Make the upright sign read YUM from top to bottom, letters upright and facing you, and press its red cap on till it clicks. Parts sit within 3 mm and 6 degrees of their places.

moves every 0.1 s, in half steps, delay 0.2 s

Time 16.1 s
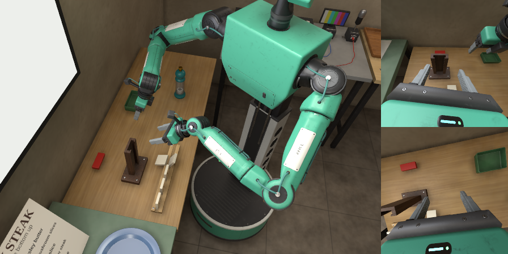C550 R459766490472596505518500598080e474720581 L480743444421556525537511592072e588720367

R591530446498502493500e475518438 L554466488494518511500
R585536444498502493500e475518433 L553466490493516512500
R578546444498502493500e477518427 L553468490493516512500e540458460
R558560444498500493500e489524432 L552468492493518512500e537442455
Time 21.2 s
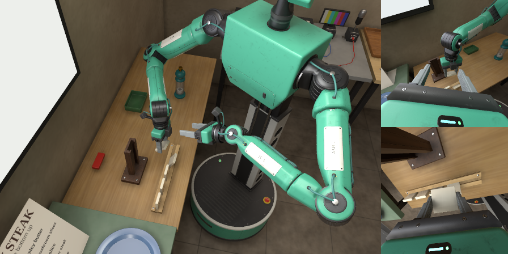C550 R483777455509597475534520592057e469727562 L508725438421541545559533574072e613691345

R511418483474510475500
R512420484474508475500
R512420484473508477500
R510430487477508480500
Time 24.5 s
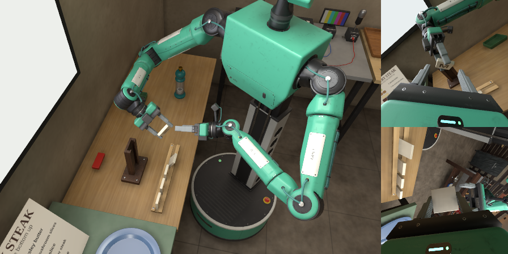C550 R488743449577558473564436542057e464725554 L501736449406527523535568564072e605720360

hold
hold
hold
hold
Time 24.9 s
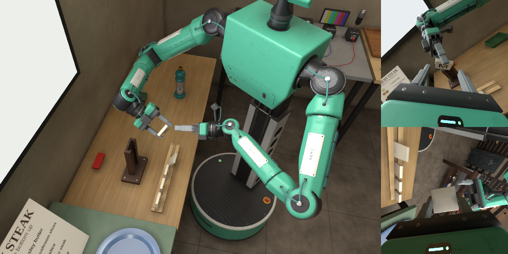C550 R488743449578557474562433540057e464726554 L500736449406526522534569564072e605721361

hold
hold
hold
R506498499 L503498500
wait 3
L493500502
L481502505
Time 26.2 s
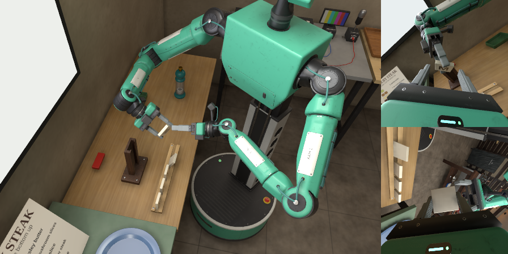C550 R489743449578557474562433540057e465726554 L495737450406526522534569564072e599721363

L478504506
L479504504500498500500
L489502502
L499500502
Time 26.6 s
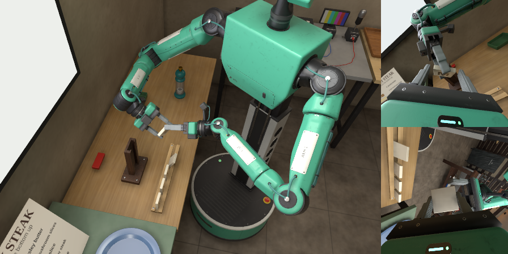C550 R489743449578557474562433541057e465726554 L488739452406526522534569564072e594722366

hold
hold
L503498500500500500472
hold
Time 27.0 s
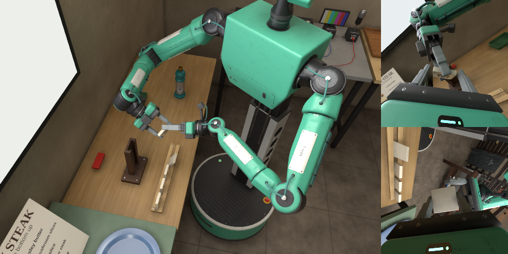C550 R489743449578557474562433541057e465726554 L487739452406526521534569564072e594722366

hold
hold
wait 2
R503498500502500501540
R503500500502500501540
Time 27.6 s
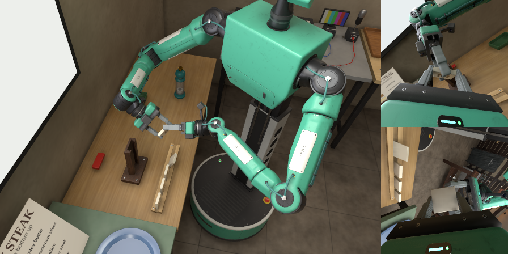C550 R489743449578557474562433541057e465726554 L487739452406527521534569564055e593722366

R503500500500500500540
R504498501500500500532
hold
hold
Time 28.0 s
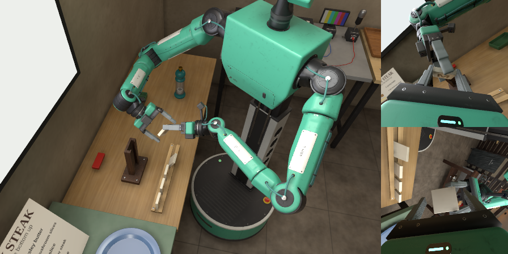C550 R489743449578557474562433540108e464726554 L487739452406526521534569564055e593722366

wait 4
R496494502
R482484507
R470476513
R461470521
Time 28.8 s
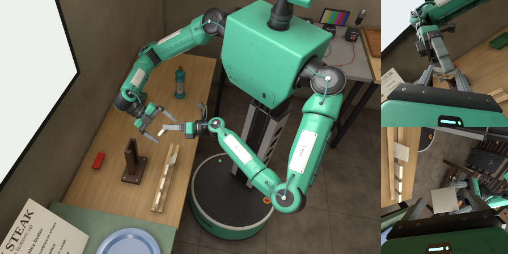C550 R488742449578557474562433540110e464725554 L487739452406526521534569564055e593722366

R459476531500494507500
R465488539499484517500
R472498547501478526500
R477506550499476527500
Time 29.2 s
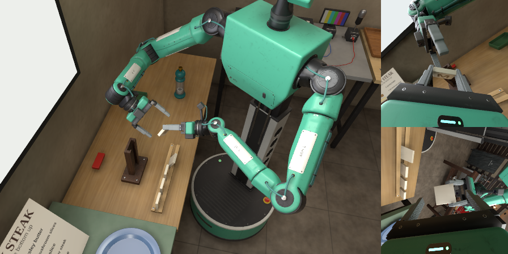C550 R479737455576560476564436542110e460719557 L487739452406526521534569564055e593722366

R476506552499476527500
R474506553501476528500
R474506553502476527500 L498500499501498498500
R473506552501476526500e487456527 L488504496506496495500
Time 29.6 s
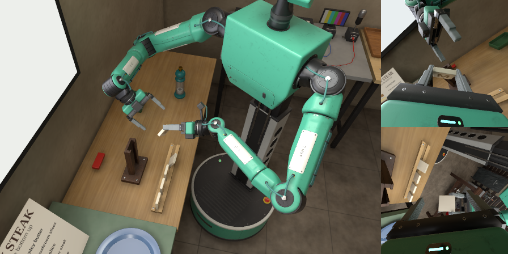C550 R473738465566574488567449554110e458712562 L487739452406526521534569564055e594722366

R471506551499476527500e487452530 L474506491513492490500
R471506551501476528500e493460530 L466510489515490487500
R471508548501476528500 L461512488518488483500
R469510547499476527500 L460512487518488483500
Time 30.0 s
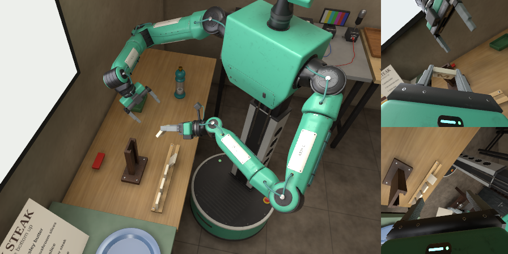C550 R465741478548588500565464567110e456703569 L482741450407531519535561571055e590721367

R467512543499476527500 L461510488518488483500
R466512542501476528500 L461510488516488482500
R464512541501476528500 L463510489516488482500
R462514539499476527500 L461512488519488482500
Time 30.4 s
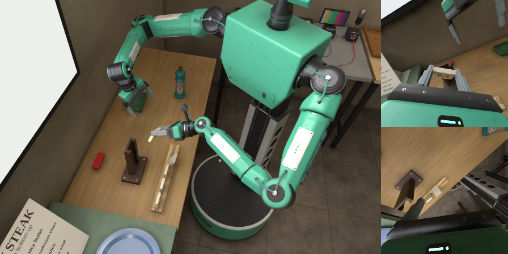C550 R458743487531595506559476577110e456697576 L474744448410540516535548580055e583719370

R461516535499476527500 L460512490518488483500
R460518532499476527500 L462512491518488483500
R459520531501476528500 L461510495518488483500e466496522
R457520530501478528500 L461510498518488483500
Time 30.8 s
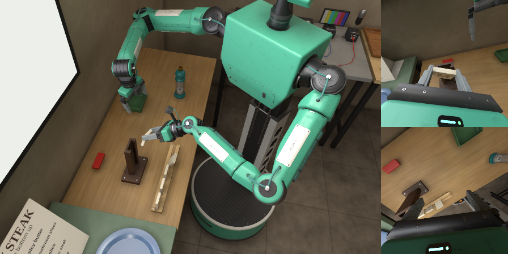C550 R449747495510599510547487587110e458691582 L464747446414549514533532589055e575717373

R455522529499478527500 L462510501518486483500
R455520529499476527500 L462510504518486483500
R459520527501476526500 L465510506516488482500
R464516521500480523500 L470508507514490485500
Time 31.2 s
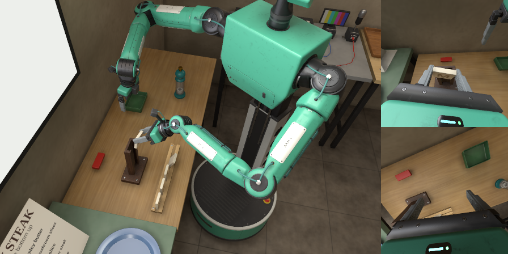C550 R439752501488599510533495594110e460686588 L455750445420558513527515595055e568716378

R472512517500486520500 L476506505511492488500
R480508513499488514500 L482504504509494492500
R487504510500492510500 L489502502506496495500
R491502506500494507500 L493500502504498498500
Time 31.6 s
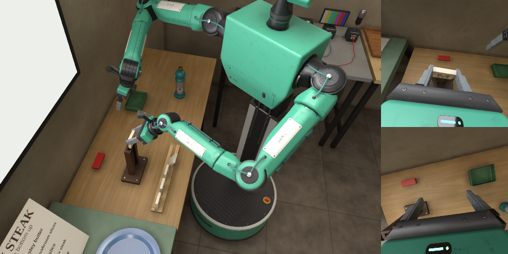C550 R432756505471596507521499598110e462682591 L448752447426565514521503598055e562714382

R496500502499496504500 L497498500503498500500
R500500503 L500498500
R502498501500500503500 L503498500501500498500
R502498501
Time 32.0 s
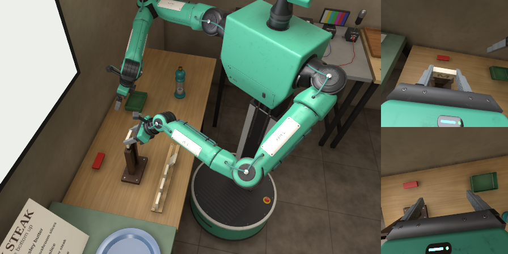C550 R429757507467594506517500599110e463681592 L446752447426566514519500598055e561714384

hold
hold
hold
hold
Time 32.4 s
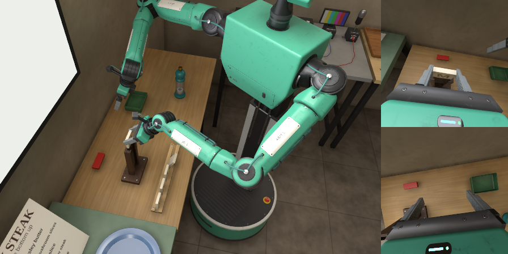C550 R429757507466594506517500599110e463681592 L446753447427567515519499598055e561714383

L504504501499498502500
L504510501
L504514501
L504516501
L504520501
L504526501
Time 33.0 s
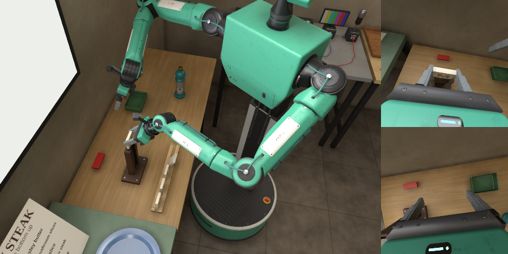C550 R429757507466594506517500599110e463681592 L446755447427566514518500598055e561716384

L503532500
L503534500
L503522500
hold
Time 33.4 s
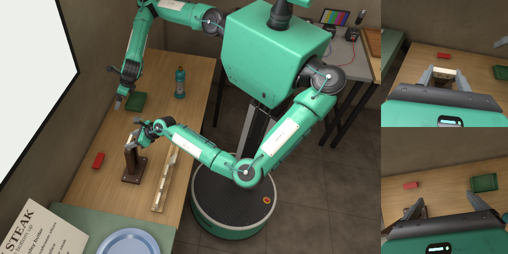C550 R429757507466594506517500599110e463681592 L446762447427567514518500598055e562718386

hold
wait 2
L503498500500498500511
hold
hold
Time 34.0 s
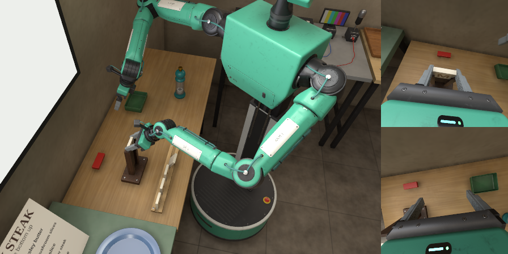C550 R429757507466594506517500599110e463681592 L447764447427567514518500598055e563719386

hold
L507496500
L531490496500500503500e520510487
L556486492501500506500e543520473
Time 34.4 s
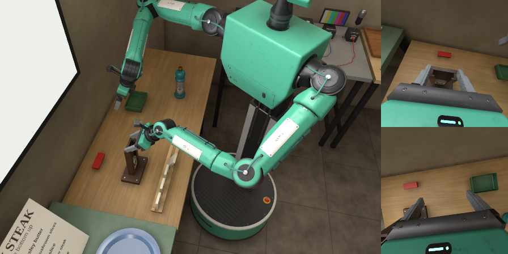C550 R429757507466594506517500599110e463681592 L447764447427567513518500598066e563719386

L581502496501500506500e562532472
L595526504501502506500e574544479
L596546513502502507500
L592556518501500508500
